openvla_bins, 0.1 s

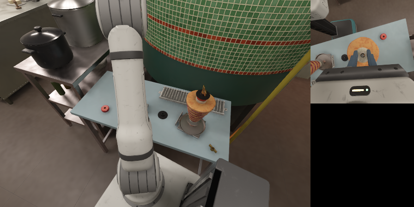R -139 -159 753, -19 84 51, -86 -39 33, 27. Base. Head -61 50. Camera 1587, 0 -64 -77

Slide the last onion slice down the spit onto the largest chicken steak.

128 129 130 128 128 128 63 128 128 128 128 128
